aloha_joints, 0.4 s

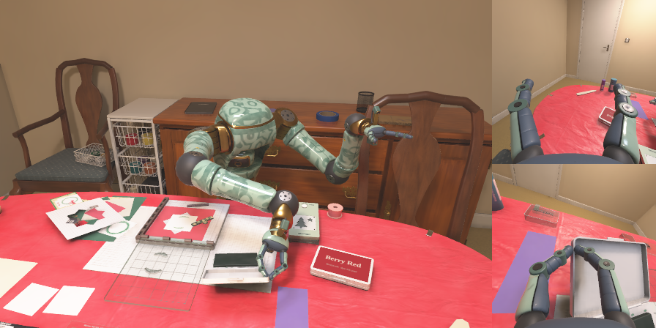R joints 116 39 -110 75 -149 80 -15, 635 -330 77, 60 -72 -34, -63 -69 36, 0, tips 0 -6 96, 0 4 97. L joints 68 16 -12 111 -153 61 -80, 574 104 240, 92 -37 11, -37 -93 0, 83, tips 0 50 96, 0 -49 97. Torso joints 137. Camera 1035 -657 547, -75 52 -42, 57 82 -1
[1.185, 0.281, -0.218, 1.938, -2.671, 1.057, -1.390, 1.00, 0.000, 0.050, 0.096, 0.000, -0.049, 0.097, 2.021, 0.680, -1.919, 1.303, -2.605, 1.405, -0.270, 0.00, 0.000, -0.006, 0.096, 0.000, 0.004, 0.097, 0.137]

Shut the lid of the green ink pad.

[1.185, 0.281, -0.218, 1.938, -2.670, 1.057, -1.390, 1.00, 0.000, 0.050, 0.096, 0.000, -0.049, 0.097, 2.044, 0.619, -1.821, 1.088, -2.267, 1.402, -0.605, 0.00, 0.000, -0.002, 0.095, 0.000, 0.000, 0.094, 0.137]
